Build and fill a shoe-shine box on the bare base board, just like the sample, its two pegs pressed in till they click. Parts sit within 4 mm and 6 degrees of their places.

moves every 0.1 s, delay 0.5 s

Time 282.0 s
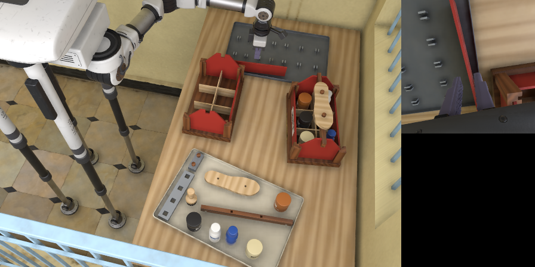C558 R560792523500600501484501401020e470732537

R500509500
hold
hold
hold
hold
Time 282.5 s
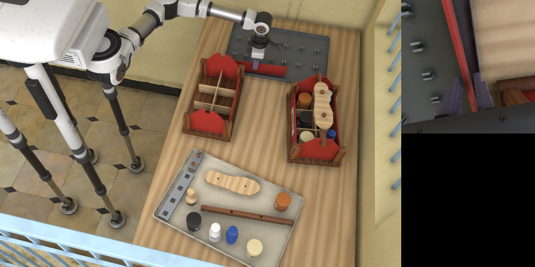C558 R560809522500600501484501401020e471740537

R499499501
R499499502
hold
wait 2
R500500500500500500480
hold
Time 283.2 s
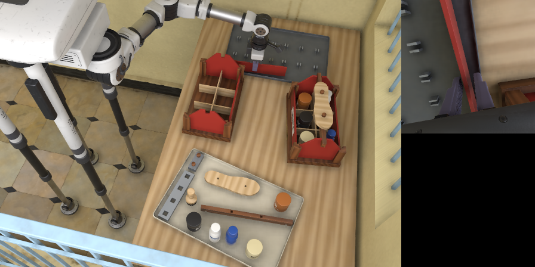C558 R560810523500600501484501401020e471741537

hold
hold
hold
hold
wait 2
R500490500
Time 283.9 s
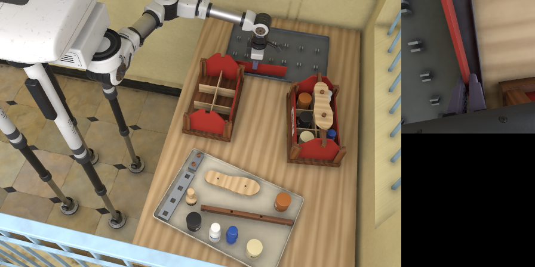C558 R560810523500600501484501401005e471741537

R500477500
R500458500e499484502
R500445500e500475500
R499436500e500468499
R495434498500498501500e497468499
R484438490500489501500e488469502
R471447481500480500500
R458466473500471500500
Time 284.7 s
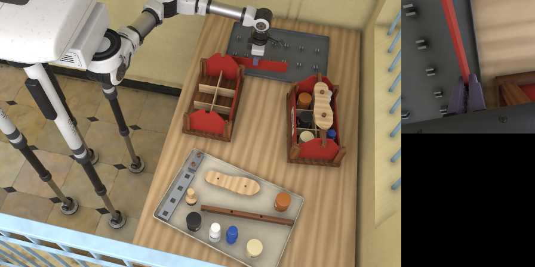C558 R560801523500600501484501401005e470737538

R450485467499465501500
R446497464499462501500
R445500464499462501500
R445500464499462500500
R445501464499461501500
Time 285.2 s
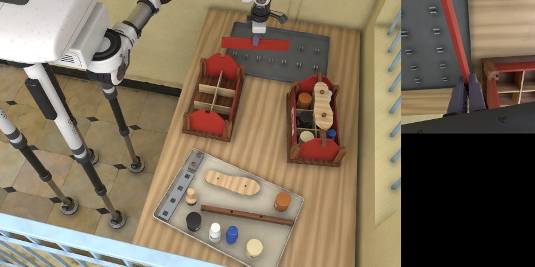C558 R554770519501600501498501400005e466721539

R445502464499461501500
R446504465499462501500
R449515467499464500500
R456529471499468500500e481495499
R471540480499479501500e493506503
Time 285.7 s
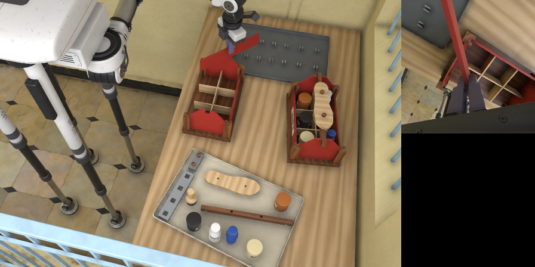C558 R525766500501600501563500422005e443712544

R486541490499490501500e503513504
R496528497
R499511499
hold
hold
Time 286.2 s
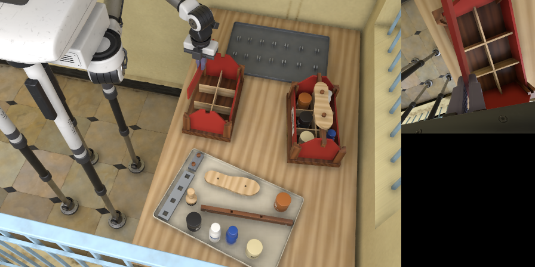C558 R500774484501600501596500473005e432707544

R500500500
R500502500
R500504499501500499500
R500505499
R500506500
